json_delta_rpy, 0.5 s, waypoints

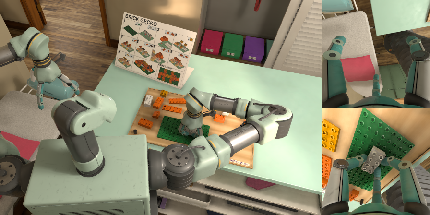R 367 -333 34, 7 -2 -100, -94 33 -8, 29, tips 0 -32 147, 15 11 144, -13 11 144. L 451 218 234, 0 0 -100, 0 -100 0, 142, tips 0 82 147, 71 -41 147, -71 -41 147. Base. Camera -279 -141 970, 65 -6 -76, -7 -100 2

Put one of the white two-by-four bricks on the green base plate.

{"right": {"position": {"x": -0.5, "y": 0.0, "z": -0.9}, "rotation": {"roll": -0.1, "pitch": 0.7, "yaw": 0.0}, "grip": 0.36, "thumb": {"thumb_x": 0.0, "thumb_y": -10.6, "thumb_z": 0.2}, "index": {"index_x": 15.3, "index_y": 8.2, "index_z": 2.0}, "middle": {"middle_x": -17.3, "middle_y": 8.1, "middle_z": 2.0}}, "left": {"position": {"x": -0.3, "y": -0.3, "z": 0.2}, "rotation": {"roll": 0.0, "pitch": -0.1, "yaw": 0.0}}, "base": {"forward": 0.1, "left": 0.0, "turn_left": 0.0}}
